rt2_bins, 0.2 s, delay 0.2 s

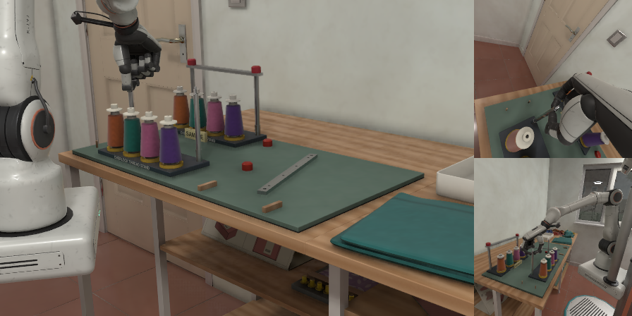R 273 552 167, -2 0 -100, 31 95 -1, 0, tips 24 52 154, 26 81 156, 9 64 89, -14 61 80, -31 59 73. Base. Camera 281 -1173 466, 15 95 -28, 99 -17 -3

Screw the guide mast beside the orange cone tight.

0 128 127 127 128 128 96 254 128 128 128 128 128 128 128 128 128 128 128 128 128 128 128 128 128 128
